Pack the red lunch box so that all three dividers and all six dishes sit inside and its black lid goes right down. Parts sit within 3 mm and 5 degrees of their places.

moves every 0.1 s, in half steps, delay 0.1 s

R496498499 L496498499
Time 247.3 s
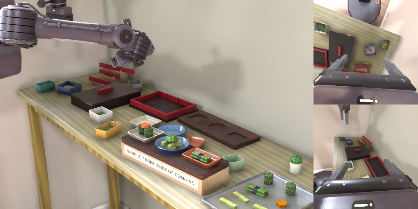C522 R472621653484540590592472529110e407572560 L397626747500600500424500566110e324524736

B501497501
B503490503
L500500500 B507480506
B510471509
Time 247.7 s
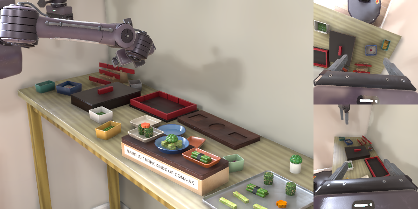C522 R475621653483541590591472530110e412572559 L399626747500600499424500565110e327524735

B513463512
R505502497 B515456514
B517451515
B518448516
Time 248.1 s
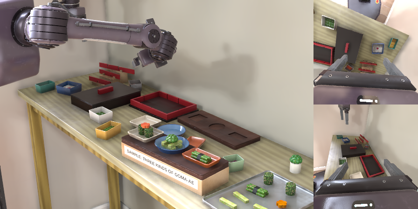C522 R495621651479540589590473534110e435572555 L415626742499600500421500562110e343524727

B519447516
B518449516
B517452515
B515456514
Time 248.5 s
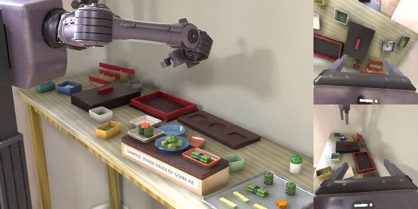C522 R518622650475540588588473538110e462572551 L434626736499600500418500558110e361524718

B513461512
B510469510
B508478507
B504488504
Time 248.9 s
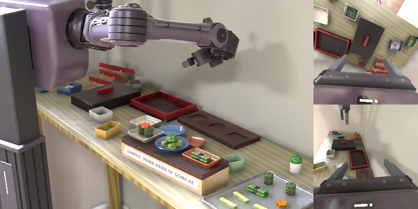C522 R532622650472540587587473541110e479572550 L446626734499600500417500555110e373524713

hold
hold
hold
hold
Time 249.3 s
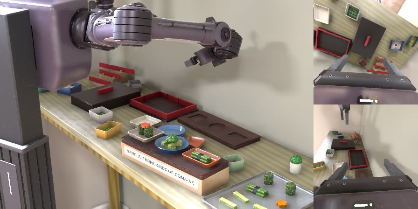C522 R531621651472541587587472541110e480572549 L445626734500600499416500555110e373524713

hold
hold
hold
hold
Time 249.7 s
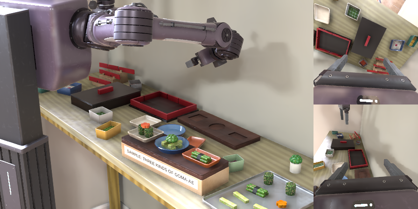C522 R533622650472540587587473541110e480572550 L446626734499600500416500555110e374524713

hold
hold
R491502508 L497502503500496500500
R485506521499502502492 L496506511497492501492
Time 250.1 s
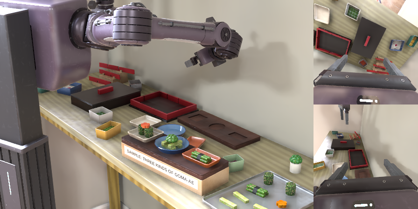C522 R532622651472540587587473541110e480572549 L445626734500600500416500554110e374524713

R472512542497504501500 L495512524495484503500
R458516560496504501484 L493516536492476504484
R447520576495504503500 L491520543491472503500
R442524585495506503491 L492522548489468503490
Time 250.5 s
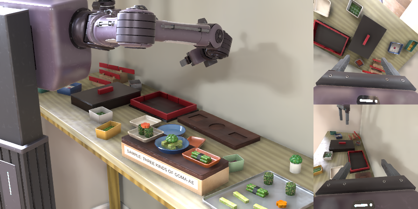C522 R525625661473542587588475539094e482573550 L445629740497600495409500542094e376526717

R442526587495506503500e545524516 L493524548489466503500
R442526585494506505492 L493524548489466503491
R442524585494506505500 L493524548489466503500e509538545
R440524586495506503492 L493524548489466503492e506542548
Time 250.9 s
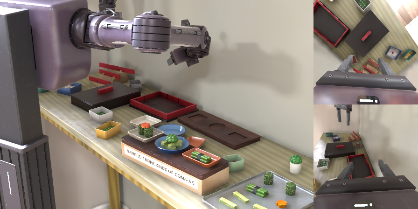C522 R512631683476545586591480536077e495579556 L444635752498599484401500514077e378535728

R440526586495506503500 L493524548489466501500e503544545
R440526586495506503491 L493522548488466498492e500544540
R440526586495506503500 L495522549488468498500e501544536
R440524586497506503460 L495522549490468499492
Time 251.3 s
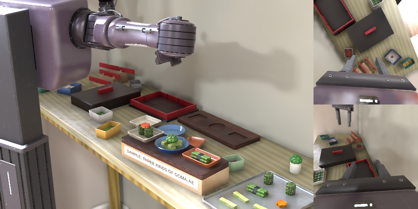C522 R499638703478548585593483533060e512586570 L443640764503597475401500488061e378544737

R442524585496506505460 L496524547489466496500
R442524585494506505460 L497524549489466496492
R442526587495506503469 L497522549489466495500
R442526587495506503500 L497522549489466495491
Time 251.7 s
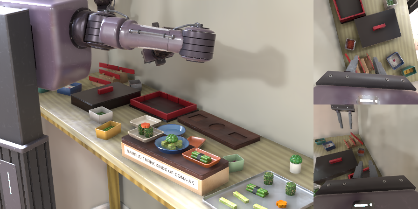C522 R487644723480550584595488529003e525596593 L443646775513594468407500463045e377553743

R440524586494506505500e524542627 L495522549491466495500
R440524586496506505500e510534629 L497522549492466493492
R440526584497506503500 L497522551490466491500
R442524585495506503500 L497522551490466493493
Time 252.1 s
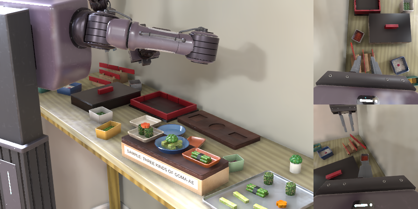C522 R476649740482552583596492526000e528603614 L443650785524591466418500443028e375560747

R442524585494506505500 L497524549492468493500
R442524585496506505500 L499526544494470492496
R440526584497504503500 L499530535496476492500
R440526584497504503500 L499532525497482495500
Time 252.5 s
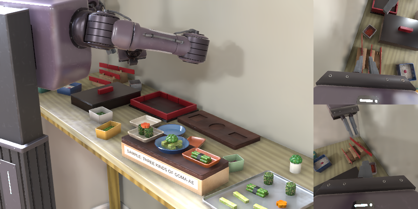C522 R463655759484555582597496522000e523610639 L443657796537587467434500425017e373571751

R445528581496504505500 L500526513499490497500
R451530577496504505500 L501518503501496498500
R461530565497504503500 L501508496
R471530552 L497500495500500500500
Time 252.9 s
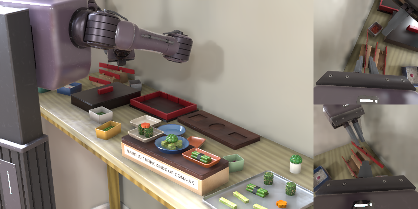C522 R450663780485557580598499519000e508616663 L443662799541586469439500421017e372577753

R486524533500502500500 L499496496
R495518515
R501508504
hold
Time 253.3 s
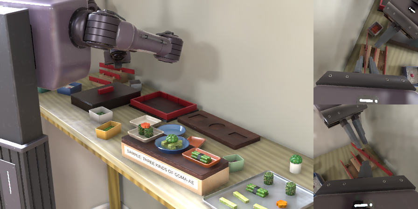C522 R448667785486558580598499518000e504617667 L443662799541586469439500421017e372577753

hold
R501498496
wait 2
R501498496 L500498494
R502496494 L499496491
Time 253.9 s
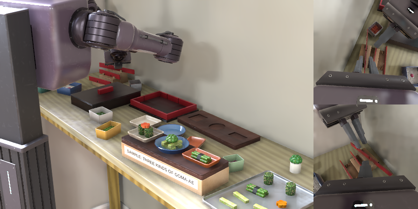C522 R448667785486558581598499518000e504617667 L443662799541586469439500421017e372577753

hold
hold
hold
R503502499 L504506495
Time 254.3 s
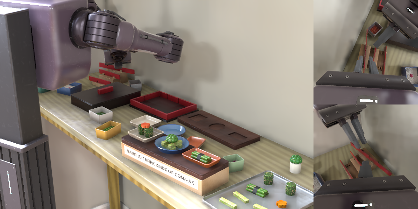C522 R448667785486558581598499518000e504617667 L443662799541586469439500421017e372576753

R502504501499500502500 L506514495
R501508504 L504524495
R500510508 L501532496
R499514510 L502532494
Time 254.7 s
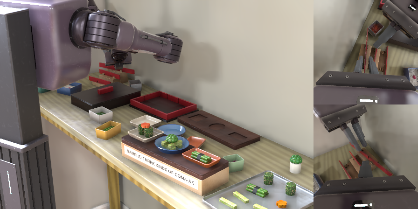C522 R449669786485558580598500518000e503618667 L444667798540586469439500421017e373580753

R499512510 L502526494
R500512508 L501518496
R498510508 L502510494500500500483
R498508506
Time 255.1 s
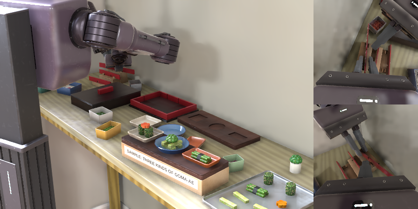C522 R448672789485558580598500518000e501619669 L444672798541586469439500421017e374582753

R501504503 L499498496
hold
R499500497
hold
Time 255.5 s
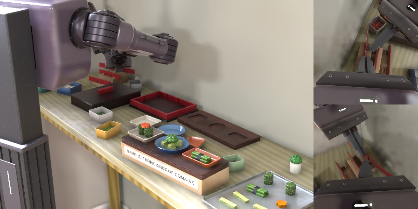C522 R448673790485558580598500518000e499619670 L444672798540586468439500421002e374583753

R501498496
hold
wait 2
R499502497
R497506497
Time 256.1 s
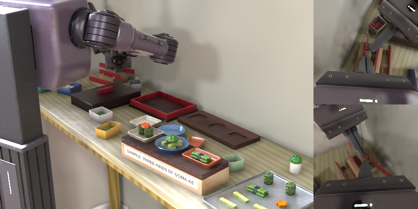C522 R448673790485558580598500518000e500619670 L444672798540586468439500421002e374583753

R497508497
R501506498
R501504498501500498500 L499496496502500501500
R501506498 L501494496503500503500
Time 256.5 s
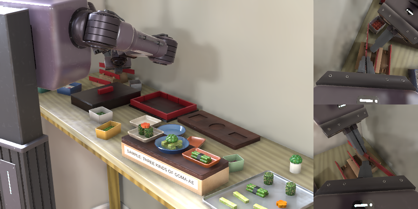C522 R447674790485557581598500518000e499620670 L444672798540586469439500421002e374583753

L501492496504500508500
L502490494506500508500
L502490494506500506500
L502490494505500506500
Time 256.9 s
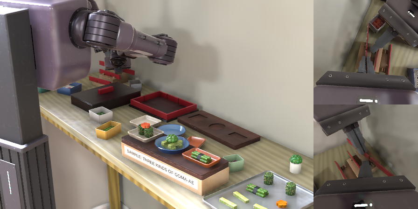C522 R447674790486557581598499518000e499620670 L444671798535590474439500421002e376580752

L502492494505500506500e518508495
L502492494503500505500
L500492494501500503500
hold
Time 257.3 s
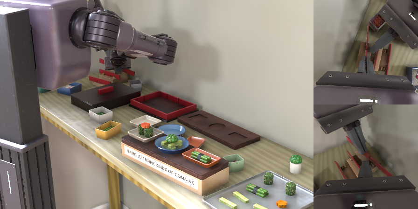C522 R447674790486557581598499518000e499620670 L445670798530592477439500421002e378579752

L499494496
hold
hold
L501494496498504499500
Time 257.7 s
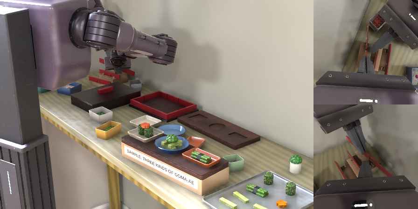C522 R447674790486557581598499518000e499620670 L445670798530592477439500421002e378579752

L503494497498510499500
L503494497499512497500
L500498500500510500500
L500496500500508500500
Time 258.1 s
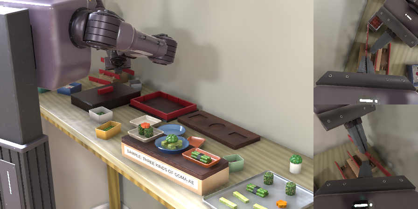C522 R447674790486557581598499518000e499620670 L445669798529592474433500426002e381580751

L500494500499506497500
L500490500497504495500
L499490497495502494500
R501502496 L497490497494500494500
